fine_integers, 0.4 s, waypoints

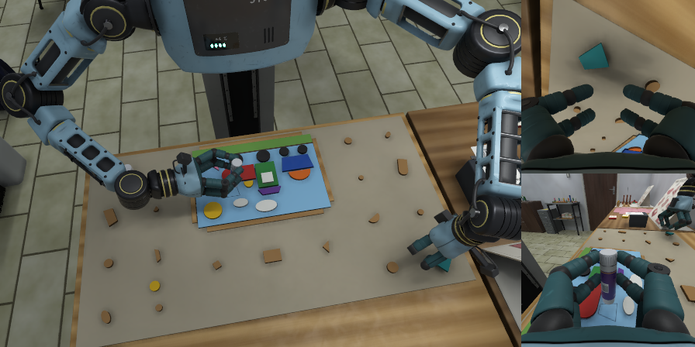R 293 -55 101, -17 97 -17, 99 17 0, 16, tips 19 -16 131, 19 17 130, -19 17 131, -19 -16 130. L 523 332 39, -14 -9 -99, 40 -92 3, 32, tips 19 24 109, 19 -24 109, -19 -24 109, -19 24 109. Base. Camera 723 -53 805, -50 7 -86, 17 99 -2
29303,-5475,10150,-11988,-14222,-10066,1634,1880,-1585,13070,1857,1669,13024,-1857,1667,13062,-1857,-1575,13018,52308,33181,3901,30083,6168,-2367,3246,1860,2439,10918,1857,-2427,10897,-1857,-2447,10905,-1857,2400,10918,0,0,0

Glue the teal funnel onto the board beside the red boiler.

29329,-5505,10157,-11984,-14215,-10067,139,1898,703,11975,1857,-1840,10919,-1857,-2026,10667,-1757,2026,10715,54310,35974,2430,28640,10768,-2824,3261,1860,2363,10901,1857,-2434,10887,-1857,-2453,10895,-1857,2406,10908,-7,-4,0
